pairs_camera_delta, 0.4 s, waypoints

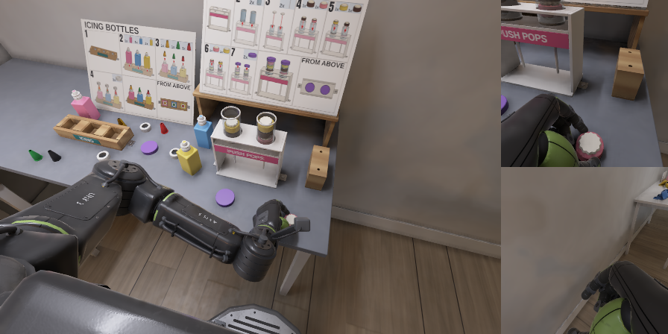R 567 -16 447, -4 1 100, 100 -4 4, 26, tips 15 18 124, 15 75 126, 6 43 74, -10 40 66, -21 39 59. L 103 141 639, 59 34 73, 28 76 -58, 19, tips 15 -23 124, 15 -71 125, 6 -44 71, -10 -40 63, -21 -39 57. Base. Head 15 52. Camera 1393, 0 -61 -79

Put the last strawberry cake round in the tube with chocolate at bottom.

R: position x=+0 y=+0 z=+0 rotation rx=+0.0 ry=+0.1 rz=-0.1 grip=+1 thumb thumb_x=+0 thumb_y=-1 thumb_z=+0 index index_x=+0 index_y=+0 index_z=+0 middle middle_x=+0 middle_y=+0 middle_z=-1 ring ring_x=+0 ring_y=+0 ring_z=-1 little little_x=+0 little_y=+0 little_z=+1 | L: position x=+0 y=-17 z=-22 rotation rx=+0.1 ry=-0.1 rz=-0.1 grip=-15 thumb thumb_x=+0 thumb_y=-4 thumb_z=-1 index index_x=+0 index_y=+3 index_z=-1 middle middle_x=+0 middle_y=+0 middle_z=-4 ring ring_x=+0 ring_y=-1 ring_z=-4 little little_x=+0 little_y=-1 little_z=-3 | base forward=+0 left=+0 turn_left=+0.0 | head pan=+0.1 tilt=-0.1
